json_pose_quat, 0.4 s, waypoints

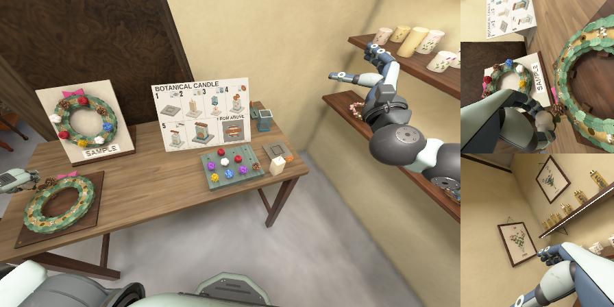R 553 -205 498, 80 60 0, 55 -74 39, 81, tips 13 -10 103, 18 89 104, 3 90 105, -11 90 102. L 357 732 131, 25 52 -82, -91 42 -1, 29, tips 13 -17 104, 20 -59 105, 5 -59 105, -9 -36 47. Base. Camera 129 10 674, 63 7 -77, 11 -99 0
{"right": {"position": [0.553, -0.205, 0.498], "rotation": [0.086, -0.613, -0.349, -0.703], "gripper": 0.081, "thumb": [0.013, -0.010, 0.103], "index": [0.018, 0.089, 0.104], "middle": [0.003, 0.090, 0.105], "ring": [-0.011, 0.090, 0.102]}, "left": {"position": [0.357, 0.732, 0.131], "rotation": [0.257, -0.515, 0.802, 0.161], "gripper": 0.029, "thumb": [0.013, -0.017, 0.104], "index": [0.020, -0.059, 0.105], "middle": [0.005, -0.059, 0.105], "ring": [-0.009, -0.036, 0.047]}, "base": [0.000, 0.000, 0.000]}

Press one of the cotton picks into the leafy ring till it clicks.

{"right": {"rotation": [0.086, -0.613, -0.349, -0.704]}, "left": {"position": [0.342, 0.765, 0.101], "rotation": [0.257, -0.527, 0.794, 0.164], "gripper": 0.015, "thumb": [0.015, -0.034, 0.100], "index": [0.019, -0.050, 0.103], "middle": [0.005, -0.052, 0.103], "ring": [-0.009, -0.035, 0.048]}}
